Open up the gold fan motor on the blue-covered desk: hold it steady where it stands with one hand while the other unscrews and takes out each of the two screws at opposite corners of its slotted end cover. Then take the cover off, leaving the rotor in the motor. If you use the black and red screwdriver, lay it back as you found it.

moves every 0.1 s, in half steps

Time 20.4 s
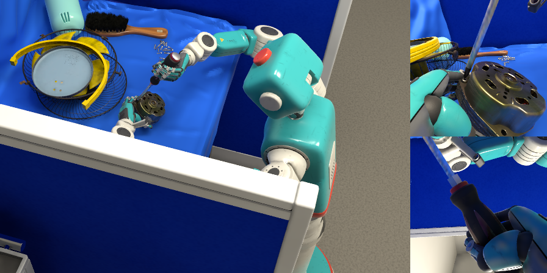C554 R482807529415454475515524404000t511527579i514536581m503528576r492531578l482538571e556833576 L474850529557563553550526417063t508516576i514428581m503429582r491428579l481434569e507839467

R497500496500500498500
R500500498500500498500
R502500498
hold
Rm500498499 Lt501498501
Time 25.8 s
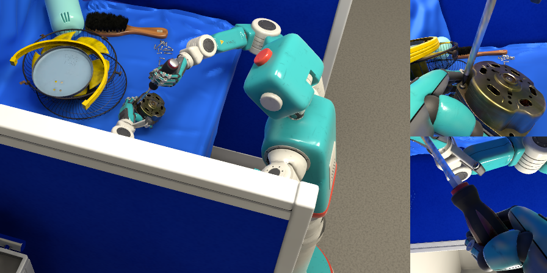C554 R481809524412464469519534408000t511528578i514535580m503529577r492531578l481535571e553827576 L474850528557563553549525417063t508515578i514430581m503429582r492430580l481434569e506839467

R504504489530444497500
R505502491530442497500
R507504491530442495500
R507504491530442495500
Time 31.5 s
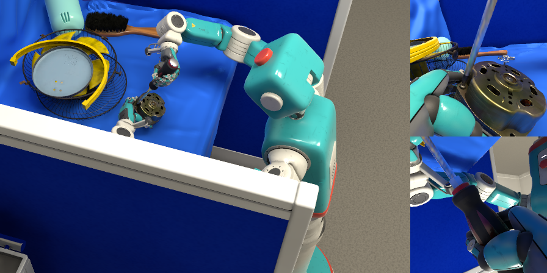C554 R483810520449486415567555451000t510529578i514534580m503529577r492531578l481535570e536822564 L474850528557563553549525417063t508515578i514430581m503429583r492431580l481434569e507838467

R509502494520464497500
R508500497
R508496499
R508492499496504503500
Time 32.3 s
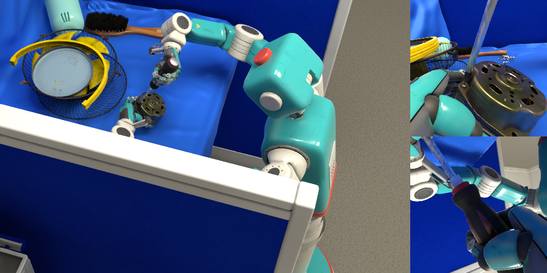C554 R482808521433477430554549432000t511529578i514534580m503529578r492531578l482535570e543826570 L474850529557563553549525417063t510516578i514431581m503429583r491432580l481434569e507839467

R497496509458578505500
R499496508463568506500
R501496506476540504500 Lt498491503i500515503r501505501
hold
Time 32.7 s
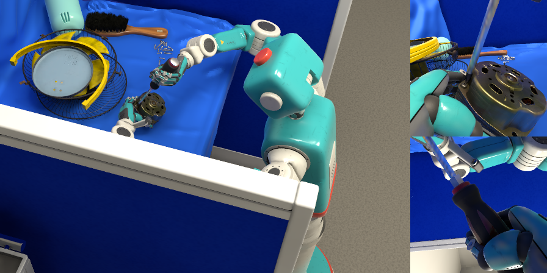C554 R481808524411463473516531406000t511529578i514534580m503529578r492531578l482535570e554828576 L474850529557563553549525417063t510515578i514431581m503429583r491432580l481434569e507839467

hold
hold
R502500498500502502500 Lt497491502
R502502500
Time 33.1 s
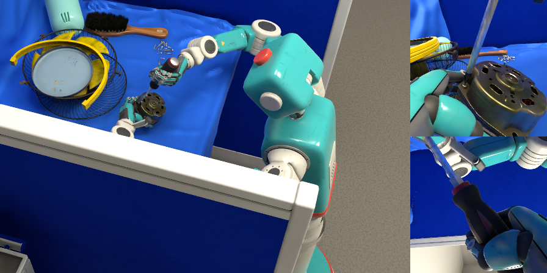C554 R481808524411462476513529405000t511529578i514534580m503529578r492531578l482535570e554828576 L474850529557563553549525417063t509516578i514431582m503430583r492432580l481434569e507839467

R500504500
R500504498500498500500
R501502496508482499500
R501502492518466497500
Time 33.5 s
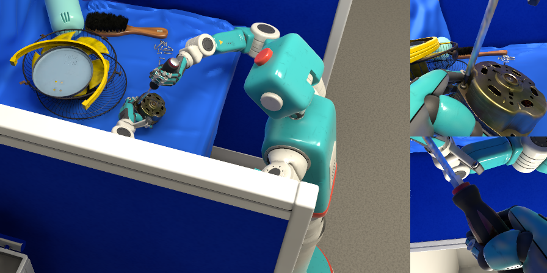C554 R481808524413463467521533408000t511529578i514534580m503529578r492531578l482535570e553830575 L474850529557563553549525417063t508515578i514431582m503429583r492431580l481434569e507839467

R502502489526450498500
R504504489532440497500
R506504489534434496500 Lt500491503
R508504488536434496500
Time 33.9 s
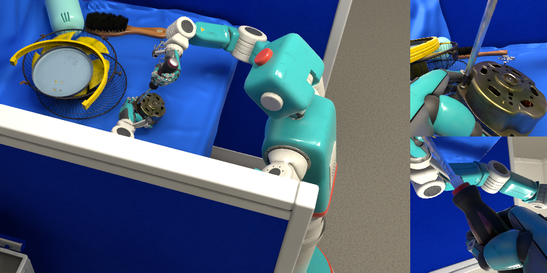C554 R482809521435477427557550434000t510529578i514534580m503529578r492531578l481535570e543828570 L474850529557563553549526417063t508516577i514431582m503430583r492431580l481434569e507838467

R510504490534436498500
R511504492530442497500
R509502494518464499500
R508500497508486501500
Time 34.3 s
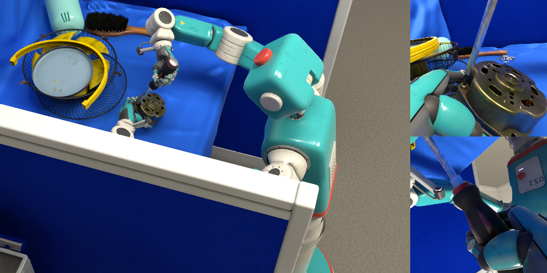C554 R484810520463493408574558465000t511529578i514534580m503529578r492531578l481535570e533819560 L474850528557563553549526417063t508515578i514431582m503430583r492431580l481434569e507839467

R508496499 Lt501491503i498514502r499506502
R508492499498504500500
R502490500482532501500
R499492504466560504500 Lr500504501
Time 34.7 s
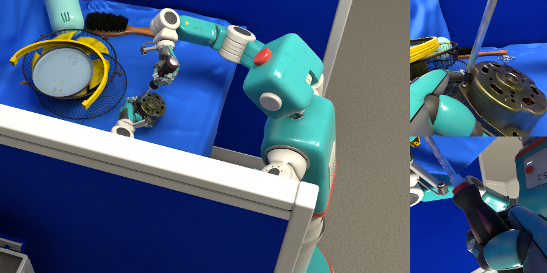C554 R483809520449485415567555450000t511529578i514534580m503529578r492531578l482535570e535821563 L474850529557563553549526417063t510515578i514431582m503430583r492432581l481434569e507839467

R497492509458576505500
R498494511458582505500l502497499
R498496511460578505500
R499496508464568504500 Lt498491503r500505501
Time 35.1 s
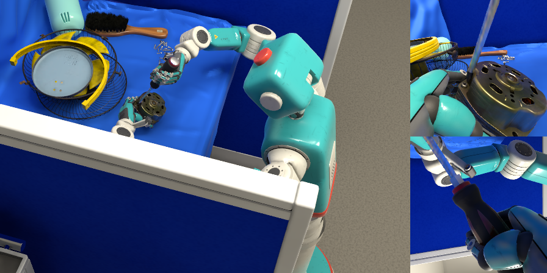C554 R481808524414465463525535410000t511529578i514534580m503529578r492531578l483534570e550830574 L474850529557563553549525417063t510515578i514431582m503430583r492431581l481434569e507839467

R501496504476540504500
R504496501490514504500
hold
R502498498 Lt497491503i500514503
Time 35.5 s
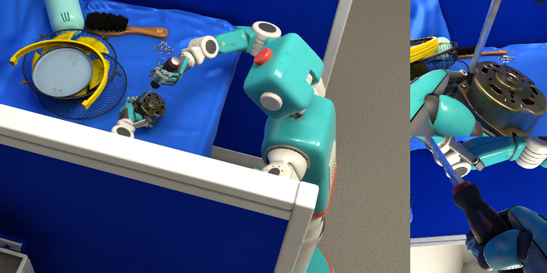C554 R481808525411461476513528405000t511529578i514534580m503529578r492531578l482534570e554830576 L474850529557563553549526417063t510516578i514431582m503430583r492431581l481434569e507839467

hold
R500498498
R498500498l500498500
R495504497 L508502499
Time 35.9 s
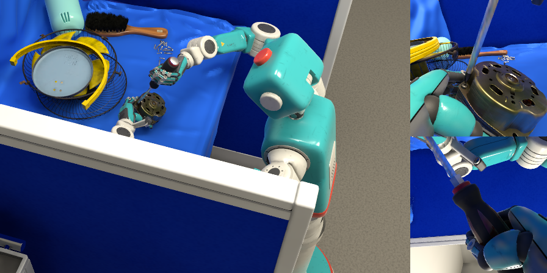C554 R481808525411461476513528405000t511529578i514534580m503529578r492531578l482535570e553830576 L474850529557563553549525417063t508516578i514431582m503430583r492432581l481434569e507839467

R497506496
R500504498
hold
hold
hold
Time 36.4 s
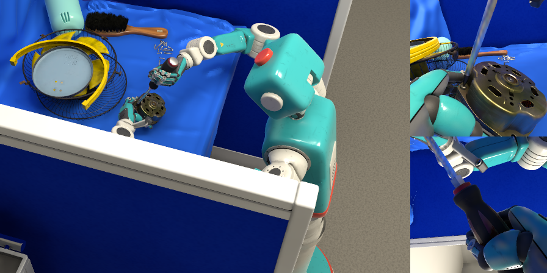C554 R480808525411461476513528405000t511529578i514534580m503529578r492531578l481535571e553831575 L474850528557563553549525417063t507516578i514431582m503430583r492432581l481434569e506838467

R501504494510484498500l503497499 Lt501491503i499515502
R501504492520466499500
R502504489526450498500
R504504489532438497500
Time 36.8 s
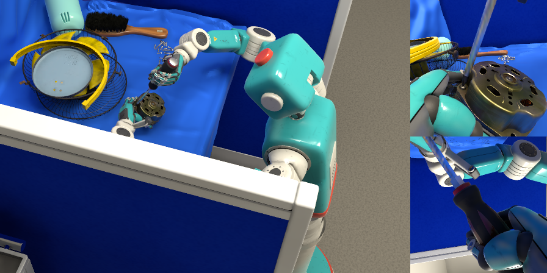C554 R480809523418467453533539414000t510529578i514534580m503529578r492531578l482534571e548831573 L474850528557563553549525417063t508515578i513430582m503429583r491431581l481434569e506838467

R508506488534434498500
R510506490534432498500
R511506492534434496500
R509506492530442497500
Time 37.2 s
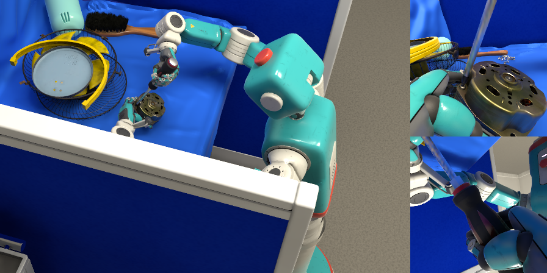C554 R483810520449486415567555451000t510529578i514534580m503529578r492531578l482534571e536823564 L474850528557563553549526417063t508515578i513430581m503429583r491431581l481434569e506838467

R507504495518464499500
hold
R506502499
Rl501498499
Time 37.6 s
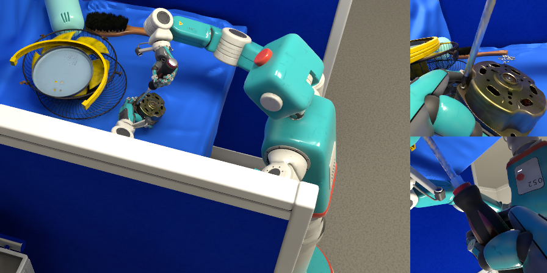C554 R483811519463493407574558466000t510529578i514534580m503529578r492531578l482534571e532818558 L474850528557563553549526417063t508515578i513431582m503429583r491431581l481434569e506838467

hold
hold
R504500499
R506498499
R508494499
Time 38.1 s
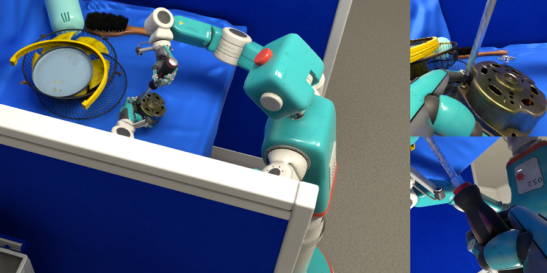C554 R484810520463493407574558466000t510529578i514534580m503529578r492531578l482534570e532818559 L474850529557563553549526417063t509515578i514431582m503430583r492431581l481434569e507838467

R508490499496504501500
R504490499482530503500
R498492502468560505500
R497494509460578505500e572554563
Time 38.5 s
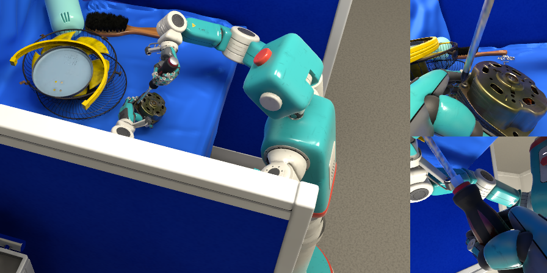C554 R483809520444482419563554444000t511529578i514534580m503529578r492531578l483534570e538824566 L474850529557563553549525417063t510516578i514431582m503430583r492432581l481434569e507839467

R498494511456582505500t504524485l499499500
R498496513458578505500
R500496510464568504500
R501496506478540504500
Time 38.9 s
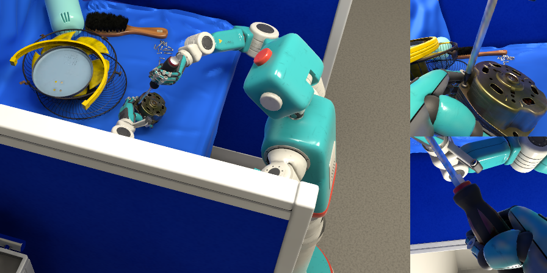C554 R481807524411462473516530406000t511529578i514534580m503529578r492531578l482534570e552830575 L474850529557563553549525417063t510516578i514431582m503430583r492432581l481434569e506839467

R502496502490514502500
R502498498
hold
Rt503523484l500498500
L506498497500500500500
hold
Lt497491503m499511501r501504501
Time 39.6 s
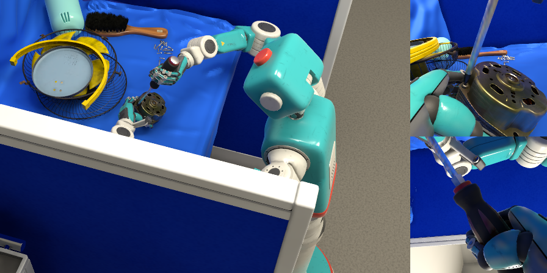C554 R481807525411462476513528405000t512530578i515535580m503529578r492531578l482534571e553829576 L474850529557563553549525417063t510516578i514431582m503430583r492432581l481434569e506839467

hold
L506498497
hold
hold
Rt502523485i498486493l501497499
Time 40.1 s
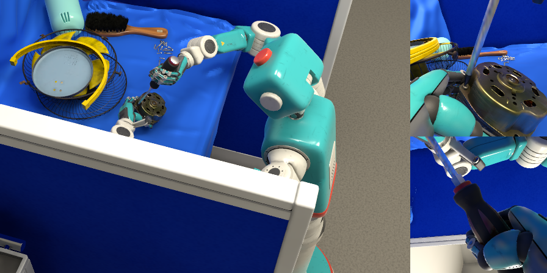C554 R481807525411462476513528405000t512530578i514535580m503529578r492531578l482534571e553829576 L474850529557563553549525417063t508516578i514432582m502431583r492433581l481434569e506838467

Lt498491503i500513502m501508501
R504496499 Lt499495502i500506502m500504501r500501500
R507494503502500502500 Lt500501500i500499500m500499500r500499500
Lt500503499i500498500m499498499r500497499l500498499
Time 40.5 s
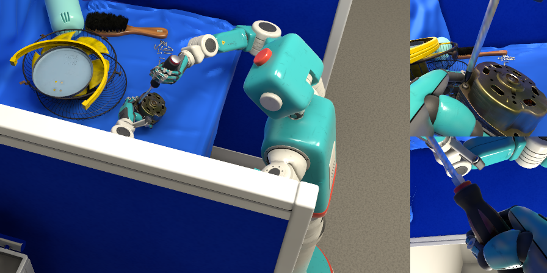C554 R481807525411461476513529405000t511530578i514535580m503529578r492531578l482533571e554829576 L474850529557563552549525417063t509516578i514430582m503429583r492431581l481434569e506838467

Lt500505497i500497499m500496498r500496498l500496498
R504498497 Lt499508494i500490493m500489492r500491494l500489492
Lt500513488i500482486m500486490r500484490l498485486
L508500499t500508490i500484487r500487492
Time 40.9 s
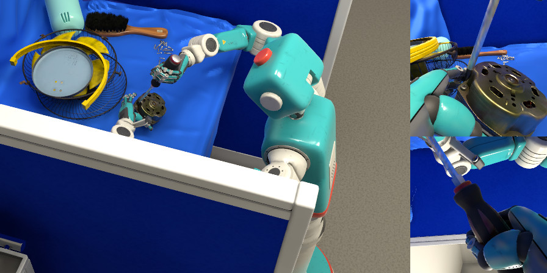C554 R482807525411461476513529405000t511530578i514535580m503529578r492531578l482533571e554829576 L474850529557563552549525416063t509524571i514416573m502417575r492419574l481422560e506838467

L510504500502496500500t500503495i500492493m500493494r500491494
L512506500t501500499i500499499r500496496
L514504500502496500500
L510500500502496500500i500501501
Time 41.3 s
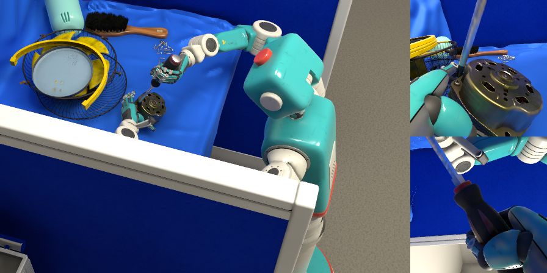C554 R482807525411461476513529405000t511530578i514535580m503529578r492531578l482533571e554829576 L476851530556562555551526418063t510525569i514412569m502413571r492413569l480418556e507842466

hold
L506500499r500499500
Lt500500501i500505504m500505504r500504504l502504505
hold
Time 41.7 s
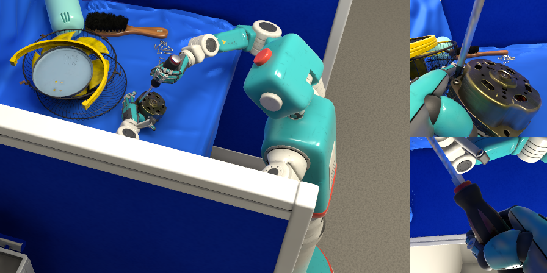C554 R482807525411461476513529405000t511530578i514535580m503529578r492531578l482533571e554829576 L476851530556562555552526418063t510525570i514415571m502415573r492414570l481420558e508842465

Lm500504504r500505504l501504505
Li500504504m500504504r500506504l500504504
Li500504503m500505504r500506504l500505504
Li500505504m500506504r500506504
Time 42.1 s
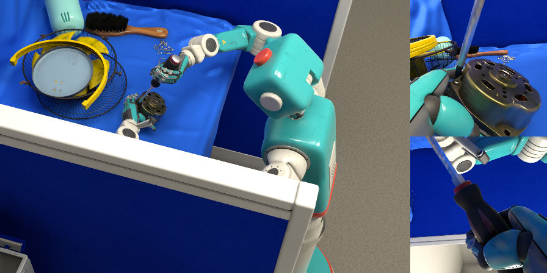C554 R482807525411461476513529405000t511530578i514535580m503529578r492531578l482533571e554829576 L476851530556562555552526418063t510525570i514419575m502419577r492420575l481425563e508842465

Li500507504m500506503r500506503l500504503
Li500506504m500506503r500506503l500505503
Li500507504m500505503r500506503l500504503
Li500501500m500505503l500504503
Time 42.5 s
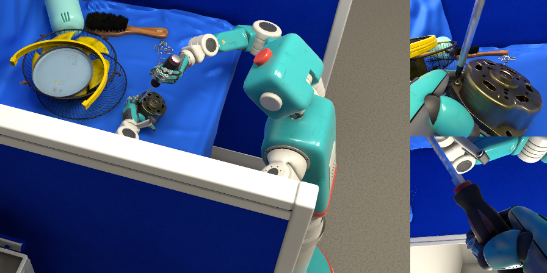C554 R481807525411461476513529405000t511530578i514535580m503529578r492531578l482533571e554829576 L475851530555562555552526419063t510525570i514424579m503426581r492427579l481431567e508842465

Lt500496503i500506502m500501500r500504502l500502501
Lt500493504i500506502r500501500
Lt500493504i500506502m500502499
Lt500494504i500506503m500503501r500502501
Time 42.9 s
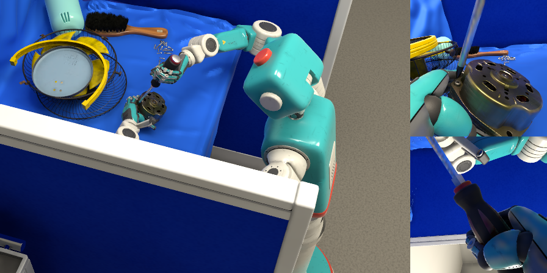C554 R482807525411461476513529405000t511530578i514535580m503529578r492531578l482533571e554829576 L475851530555562555552526419063t510522572i514426580m502426580r492427579l482434569e508842465

Lr500501500l500499499
Lt500496502m500503501r500502501
Lt500499500i500508502r500502501
Li500509503
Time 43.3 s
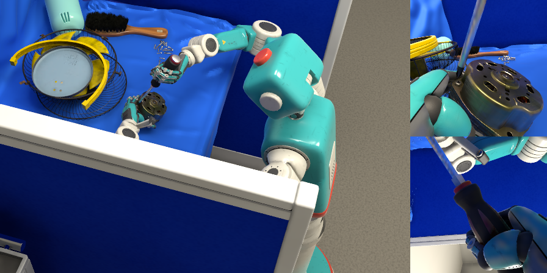C554 R481807525411461476513529405000t511530578i514535580m503529578r492531578l482533571e554829576 L475851530555562555552526419063t510518575i513426580m503427581r492427579l482435570e508842465

Lr500503501
Lt501501499m500503500r500504501
R502500500500502498500
R500504502498506498500
R498506502496506499500 Li500506502r500502501
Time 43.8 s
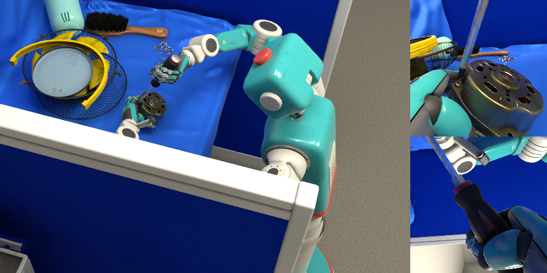C554 R481807526410462478512528405000t511530578i514535580m503529578r492531578l482533571e555829576 L475851530555562555552526419063t510522573i514427580m503427581r492428580l482434569e508842465

R496508499t502523485i498485492l502498499 L508500497r500501500
R497506496504492499500 Lm500501501
R499504494512480500500 Li500505502
R500504490520464499500 Lt503498502m500502501
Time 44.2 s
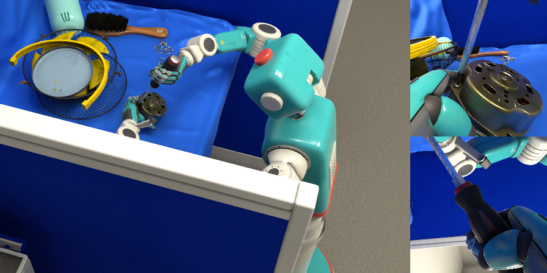C554 R481808526412463472517530406000t511530578i514535580m503529578r492531578l483533570e553831575 L476851530555562556552526419063t509522572i513427580m502426581r492428579l482434569e508842465

R502504487530446499500 Li501506502
R504504487536432500500 Li501507502m500503500
R508506488539426502500
R510508488539426502500 Lt502499500
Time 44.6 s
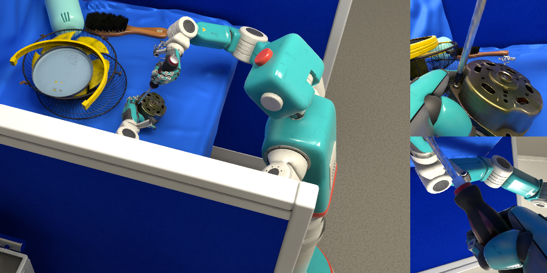C554 R482809522434476429555550433000t511530578i514534580m503529578r492531578l483533570e542828569 L475851530555562556552526419063t510520574i513427580m502427581r492428579l482434569e508842466

R510506490538430500500
R511504492530446499500
R509502494514472502500l500499500
R510498496
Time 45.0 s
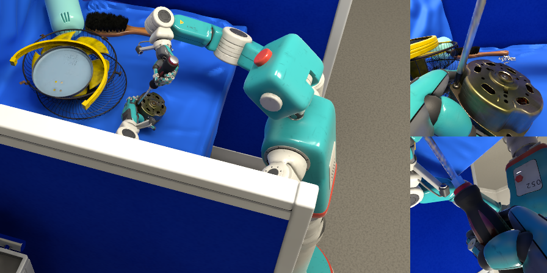C554 R484810520465493407574559468000t511530578i514534580m503529578r492531578l483533570e532818559 L475851530555562556552526419063t510522572i513427580m502427581r492428579l482434569e508842465

R512492498 Lm500502501
R506490501490516502500 Li500505502
R499490504474550502500 Lr499501500
R497492507462574502500 Lt500497502
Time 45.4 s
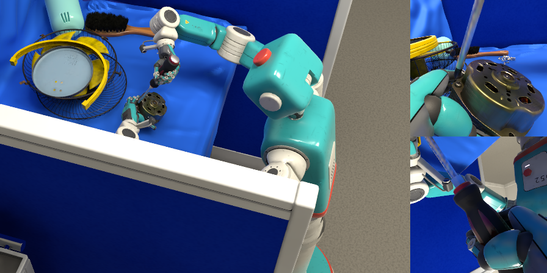C554 R484809521451485414567556452000t511530578i514534580m503529578r492531578l483533571e537822564 L475851530555562555552526419063t511522572i514428580m503427581r492428579l482434569e508842465

R498492511456584501500
R498494513454584502500 Lt499497502
R498498513458580503500 Lr501500500
R500498510468558503500 Li500506502m500503500
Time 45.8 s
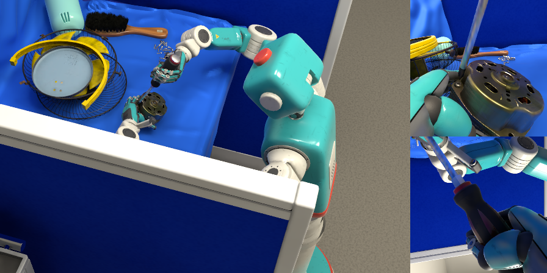C554 R481808525413465466522534409000t511530578i514534580m503529578r492531578l483533571e552831575 L476851530555562555552526419063t510521573i514427580m502427581r491428579l482434569e508842465

R503496504482526503500
hold
R502496498500502500500
Lt501498501m500502501
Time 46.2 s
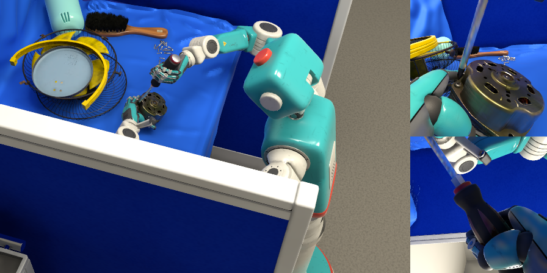C554 R481807526410462479511527404000t511530578i514534580m503529578r492531578l483533571e555829576 L476851530555562555552526419063t510521573i514428580m502428581r492428579l482434569e508842465

L506500497
hold
R503500495l499498500
R505504491502498500500 Lm500503501
R502506489
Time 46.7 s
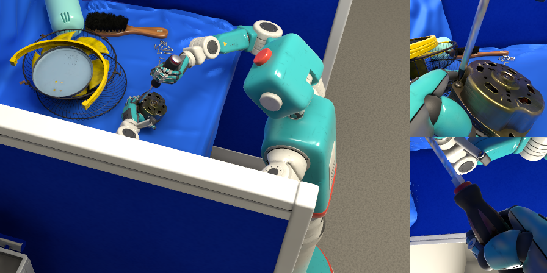C554 R481808526410462479511527404000t511530578i514534580m503529578r492531578l482533571e555829576 L476851530555562555552526419063t510521573i514428580m502427581r492428579l482434569e508842465

R499506492l499500500 Li499506502
R497504494504494501500
R499502494512480500500
R501504492520462499500l501498499
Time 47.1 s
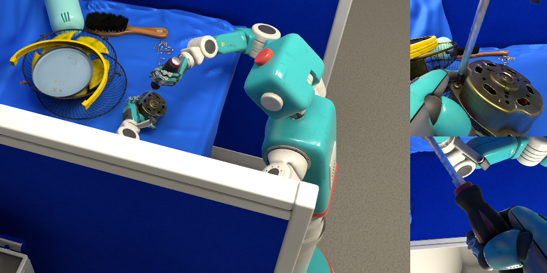C554 R481808525412463471517531407000t511530578i514534580m503529578r492531578l481534571e553831575 L476851530555562556552526419063t509521573i513427580m502427582r492428579l482434569e508842465

R502504489528446499500 Lt503499500
R506506487536434500500
R508506488540426499500
R510506488540426499500 Lm500502500
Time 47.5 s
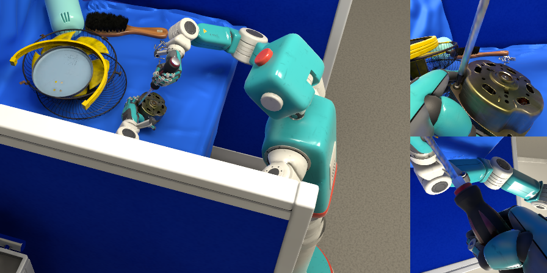C554 R483810521434476428555551433000t510530578i514534580m503529578r492531578l481534571e542828569 L475851530555562556552527419063t510522572i513427580m502427582r492428579l482434569e508842465

R510506490536430500500 Lt502497502i500506502
R511504492528446499500 Lt500494504i501506502
R510502496514472500500
R510498498
